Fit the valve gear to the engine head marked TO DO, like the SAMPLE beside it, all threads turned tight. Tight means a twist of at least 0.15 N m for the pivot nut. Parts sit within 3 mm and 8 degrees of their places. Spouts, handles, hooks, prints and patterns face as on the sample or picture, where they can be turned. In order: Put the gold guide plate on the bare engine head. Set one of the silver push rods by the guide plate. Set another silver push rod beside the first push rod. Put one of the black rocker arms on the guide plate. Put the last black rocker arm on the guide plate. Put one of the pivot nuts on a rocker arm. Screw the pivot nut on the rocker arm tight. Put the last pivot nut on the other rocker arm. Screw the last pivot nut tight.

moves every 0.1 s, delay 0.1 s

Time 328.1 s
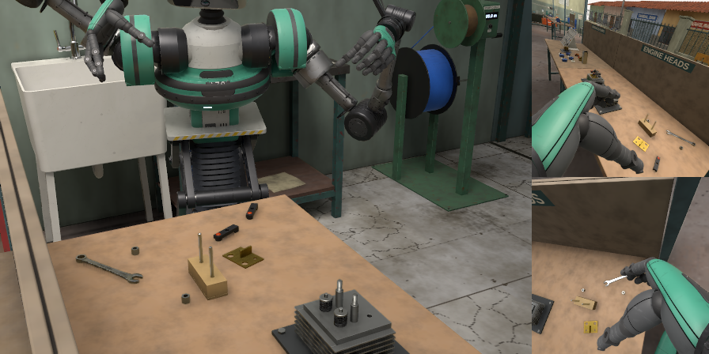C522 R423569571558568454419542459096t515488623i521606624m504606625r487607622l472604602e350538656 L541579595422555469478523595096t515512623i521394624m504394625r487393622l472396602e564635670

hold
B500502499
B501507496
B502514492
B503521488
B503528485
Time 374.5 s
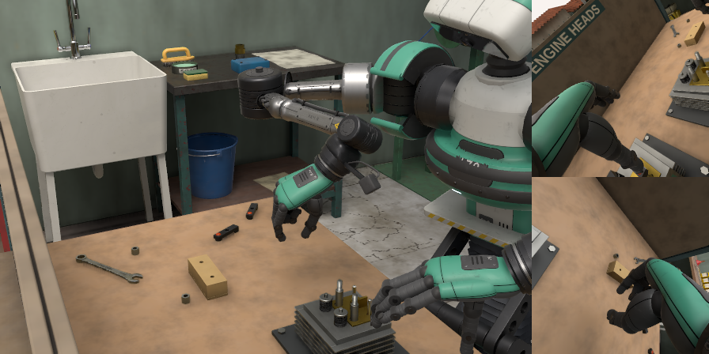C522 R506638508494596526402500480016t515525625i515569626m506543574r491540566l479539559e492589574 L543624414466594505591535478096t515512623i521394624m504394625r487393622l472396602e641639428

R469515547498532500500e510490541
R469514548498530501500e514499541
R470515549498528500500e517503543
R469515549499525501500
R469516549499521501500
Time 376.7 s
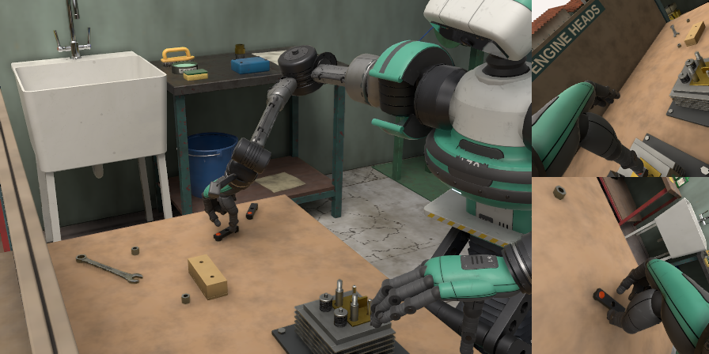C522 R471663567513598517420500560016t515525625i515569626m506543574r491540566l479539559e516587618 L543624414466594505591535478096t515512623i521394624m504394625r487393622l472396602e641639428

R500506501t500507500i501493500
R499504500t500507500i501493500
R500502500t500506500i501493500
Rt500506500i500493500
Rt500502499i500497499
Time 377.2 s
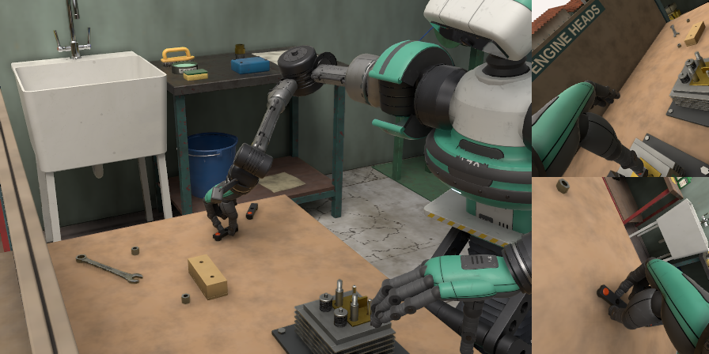C522 R471665567512598517420500560005t515532625i516561626m506543574r491540566l479539559e516588618 L543624414466594505591535478096t515512623i521394624m504394625r487393622l472396602e641639428

Rt500506498i501493497m500500499r499500499
Rt501511496i502489496m500500497r500500497l500500497
R500500500t501513496i502488496r500500497
Rm500500497r500500497
Rm500500497r500500497l501501498
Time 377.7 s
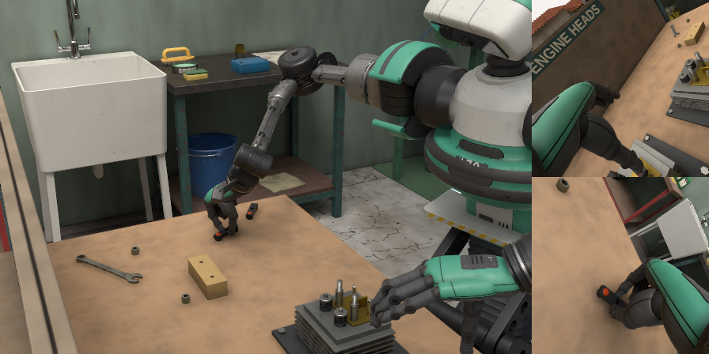C522 R471666567513598517420500560003t515533624i516560626m507544571r490540563l479540556e516588618 L543624414466594505591535478096t515512623i521394624m504394625r487393622l472396602e641639428

Rm500500497r500500497l501501498
R500497500
R500493500m500500497r500500497l500500498
R501488499
R502484496m500500497r500501497l500500498
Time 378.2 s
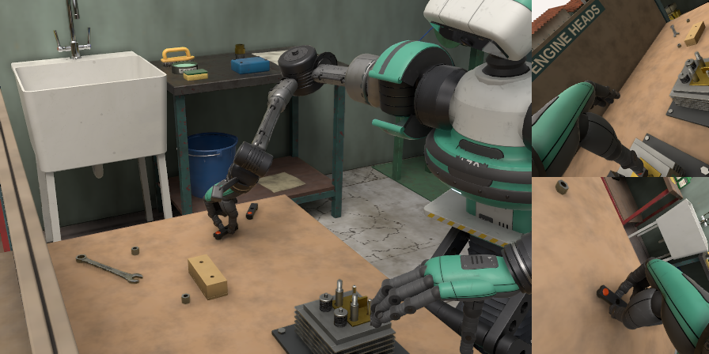C522 R471663567513598517420500560004t515533624i516560626m507544566r491540559l479540553e517587618 L543624414466594505591535478096t515512623i521394624m504394625r487393622l472396602e641639428

R505480490500498500500
R509478483500497500500m500501497l500501498
R514478473500495500500r499501499
R519479465500492500500
R523481457500488500500
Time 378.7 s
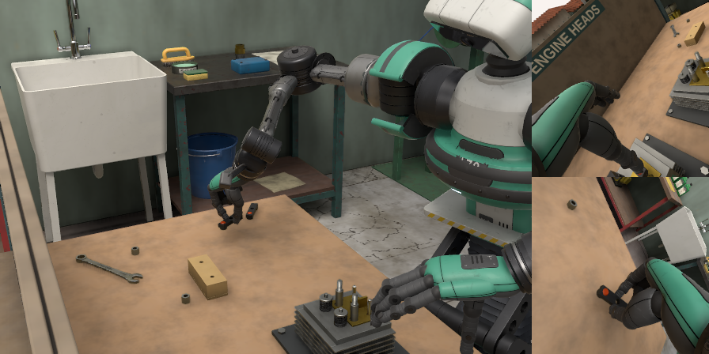C522 R477653556511598518416500554004t515533624i516560626m507545563r490541556l478541551e513587615 L543624414466594505591535478096t515512623i521394624m504394625r487393622l472396602e641639428

R526483452500485499500r500502499
R527484450500482499500e475497468
R527483450500479500500e477496467
R526483452500476500500e480496467
R527485453500474499500
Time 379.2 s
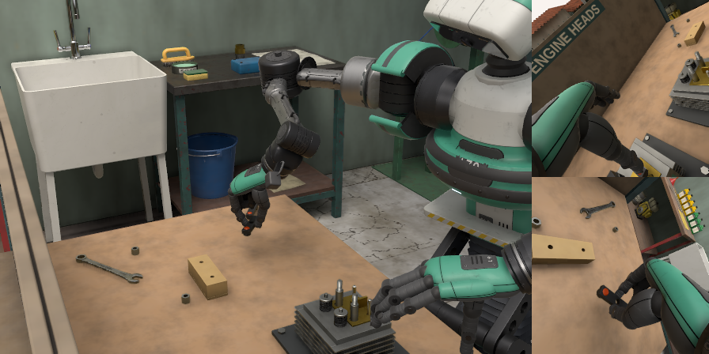C522 R489644532505598521403500523004t515533624i516560626m507545563r490543556l478541551e502586600 L543624414466594505591535478096t515512623i521394624m504394625r487393622l472396602e641639428

R525486455500472500500
R524485457499470500500
R522486460499470500500
R521487462499470499500e493492482
R520488465500470499500e495491483
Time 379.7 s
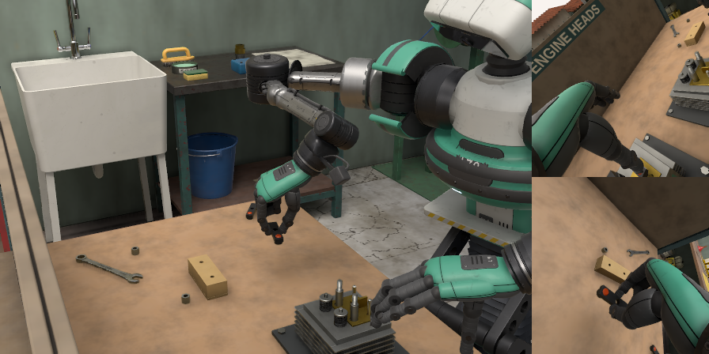C522 R501637510494598520404500472004t515533624i516560626m507545563r490543556l478541551e495584587 L543624414466594505591535478096t515512623i521394624m504394625r487393622l472396602e641639428

R519489467500470500500e496493487
R518489469499470500500e498495492
R517490471499470500500e499496494
R516490472499469500500e500496496
R515491473500469499500e499497499
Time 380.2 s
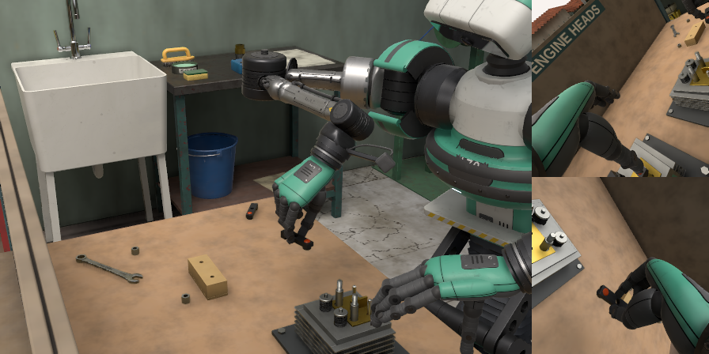C522 R509632494484598515431500427004t515533624i516560626m507545563r490543556l478541551e494581581 L543624414466594505591535478096t515512623i521394624m504394625r487393622l472396602e641639428

R514491474500470499500e499497500
R514491475499470499500e500498499
R514493476499470500500e499499500
R513494477499470500500e499501498
R512496478499470499500e500500495
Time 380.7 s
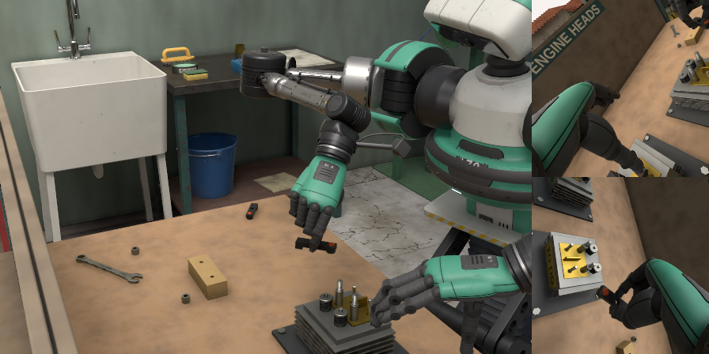C522 R516628481479598505478500402004t515533624i516560626m507545563r490543556l478541551e493580579 L543624414466594505591535478096t515512623i521394624m504394625r487393622l472396602e641639428

R512498478500470499500
R511499479500470499500
R510501480499471499500
R509504483499474499500
R508507486499478500500
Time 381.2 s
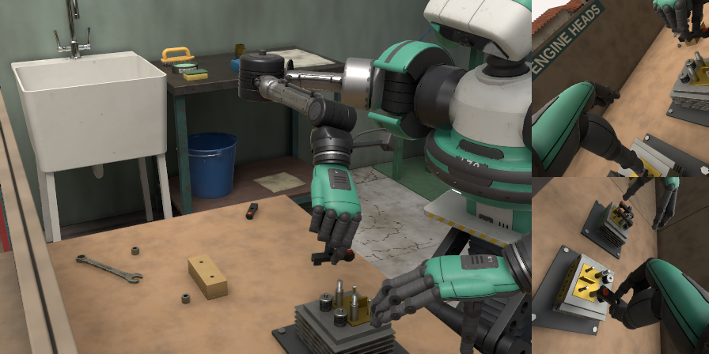C522 R522629470480598494529500404004t515533624i516560626m507545563r490543556l478541551e492581574 L543624414466594505591535478096t515512623i521394624m504394625r487393622l472396602e641639428

R506510489500484500500
R503510492500489500500
R502509497500494500500
R501507499
R501504500
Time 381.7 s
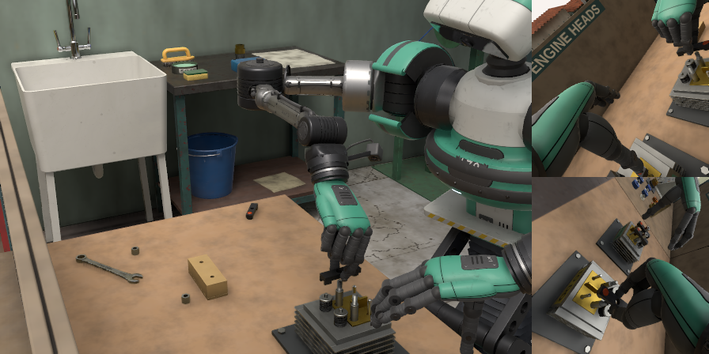C522 R524633466481598491545500411004t515533624i516560626m507545563r490543556l478541551e492584570 L543624414466594505591535478096t515512623i521394624m504394625r487393622l472396602e641639428

hold
hold
hold
R500501503500502499500
R501502505501504498500e500497505
hold
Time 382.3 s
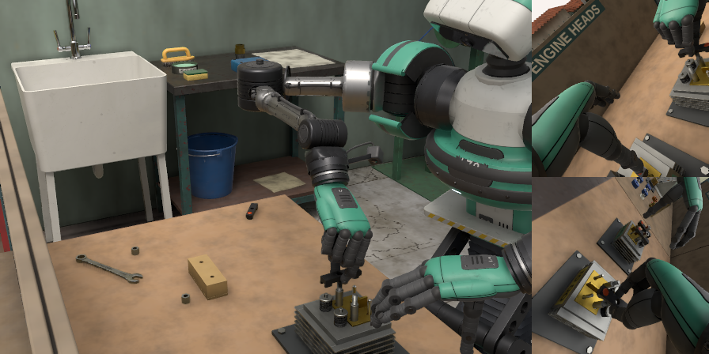C522 R524635467483598492543500410004t515533624i516560626m507545563r490543556l478541551e492584571 L543624414466594505591535478096t515512623i521394624m504394625r487393622l472396602e641639428

hold
hold
R500500500
R500502500
R500504500
R500504500
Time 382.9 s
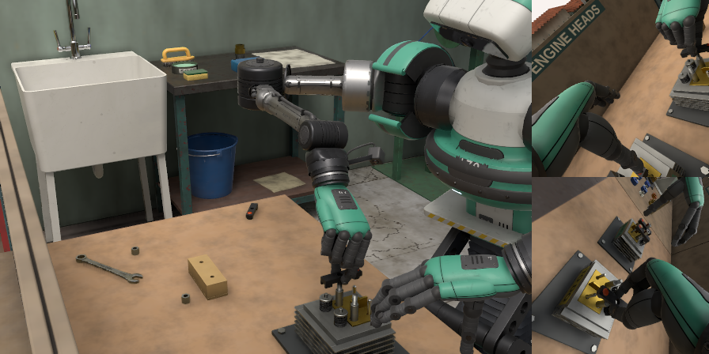C522 R524636467483598492542500409004t515533624i516560626m507545563r490543556l478541551e492584571 L543624414466594505591535478096t515512623i521394624m504394625r487393622l472396602e641639427

R500504500
R500505500
R500505500
R500505500
R500505500
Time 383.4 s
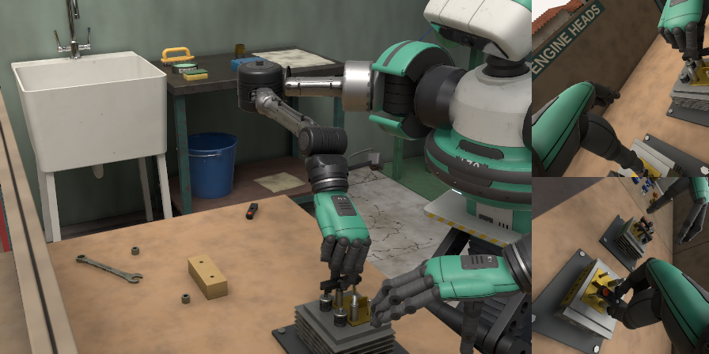C522 R524638467483598492542500409004t515533624i516560626m507545563r490543556l478541551e492585571 L543624414466594505591535478096t515512623i521394624m504394625r487393622l472396602e641639427

R501505501
R501504501
hold
hold
R500500500
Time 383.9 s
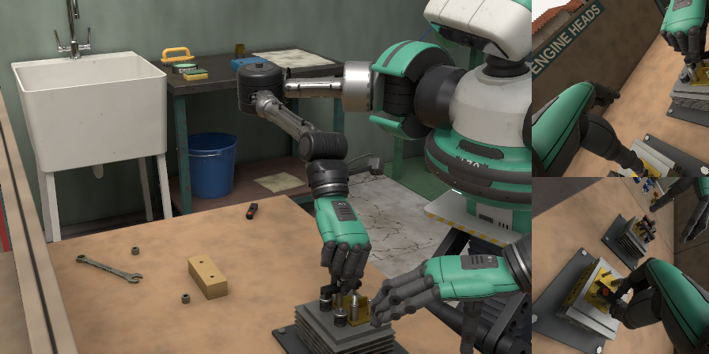C522 R524640467483598492542500409004t515533624i516560626m507545563r490543556l478541551e492586571 L543624414466594505591535478096t515512623i521394624m504394625r487393622l472396602e641639427

hold
Rt502509497i501491497
R500499500t500503499i500497499
R500498500t500499500i500501500
R500497500t500499500i500501500
R500497500t500498500i500502500
Rt500498500i500502500
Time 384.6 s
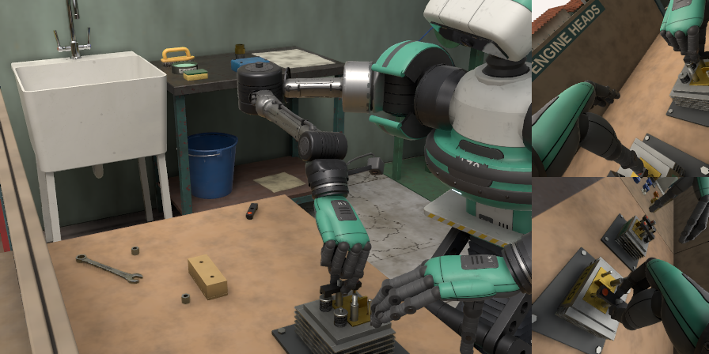C522 R524640467483598492542500409007t515532625i516561626m507545563r490543556l478541551e492586571 L543624414466594505591535478096t515512623i521394624m504394625r487393622l472396602e641639427

R500498500t500495500i500505500m500500502r500499501l500499501
Rt500497500r500499502l501497503
Rm500499507r500498506l500498505
Rm500499504r500499504
R500496500m500498505r500497504l500500502
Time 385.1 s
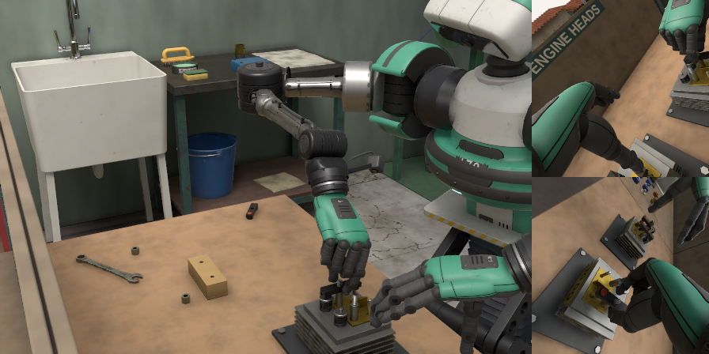C522 R524639467483598492542500409013t515527624i516567626m507544566r490541559l479539554e492586571 L543624414466594505591535478096t515512623i521394624m504394625r487393622l472396602e641639427

R500491501m500499504r500498503l500501503
R499485501500502500500r500499503
R497481503500504500500t500498500i499501500
R491480507500510501500t500497500i499502500m499501502r500500502l501500501
R485482511499516502500r500501502
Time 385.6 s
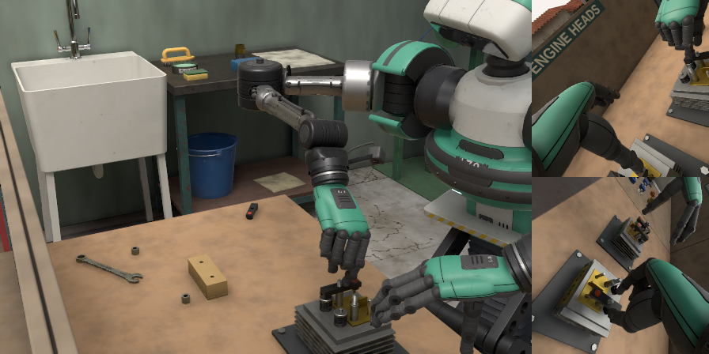C522 R523633468483598493538500408014t515526624i515568626m507543572r490539564l478540558e492583573 L543624414466594505591535478096t515512623i521394624m504394625r487393622l472396602e641639427

R479489516499524503500
R474496521500530503500l500499501e504492518
R470501525500534503500
R469503527500535504500
R470508530501535504500
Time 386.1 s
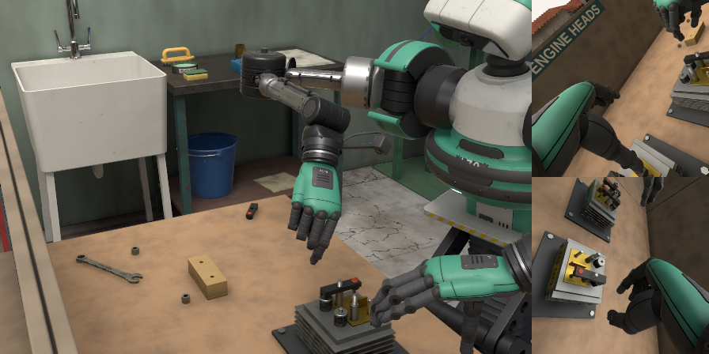C522 R510629478477597502491500400017t515525624i515569626m506543574r490540566l479539559e494581582 L543624414466594505591535478096t515512623i521394624m504394625r487393622l472396602e641639428

R470510532502535504500
R471512536503536504500
R472514540503535504500
R473515545503534504500e505503513
R473515548504534503500
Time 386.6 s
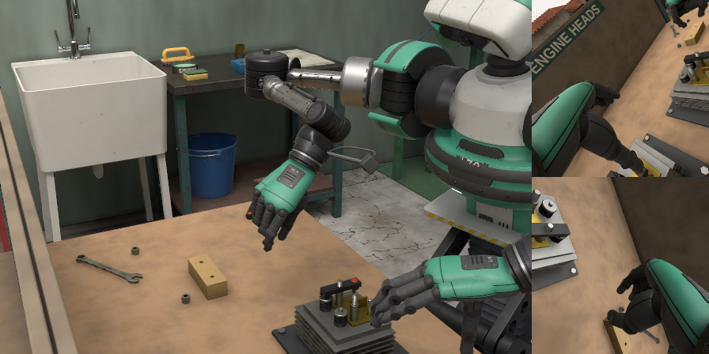C522 R496635497477595520436500424017t515525624i515569626m506543574r490540566l479539559e496583589 L543624414466594505591535478096t515512623i521394624m504394625r487393622l472396602e641639428

R476515551504532503500
R478516553504530502500
R481515555504527502500
R484515556504525501500
R488515557504522500500
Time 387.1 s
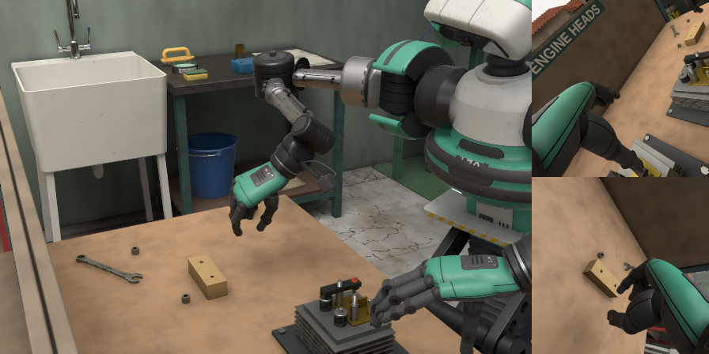C522 R485642524488593534406500467017t515525624i515569626m506543574r490540566l479539559e503586602 L543624414466594505591535478096t515512623i521394624m504394625r487393622l472396602e641639428

R490514558503520500500
R493513559503517500500
R495513559503515500500
R497513558502513500500
R499512559502511500500e544500536
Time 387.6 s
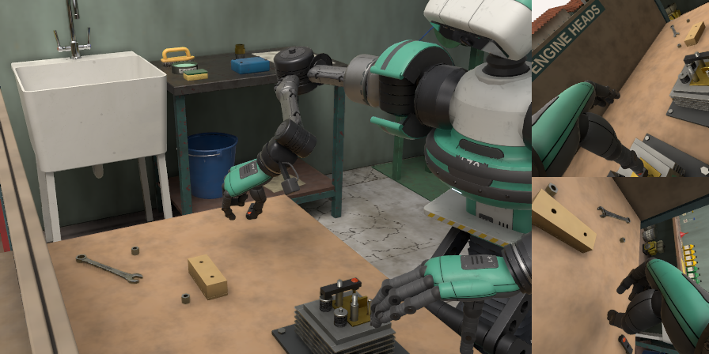C522 R482649554500592540400501498017t515525624i515569626m506543574r490540566l479539559e519586620 L543624414466594505591535478096t515512623i521394624m504394625r487393622l472396602e641639428

R501511559502509500500
R502512558501507500500
R504513556501506500500
R506513552501505500500e548492518
R506513541
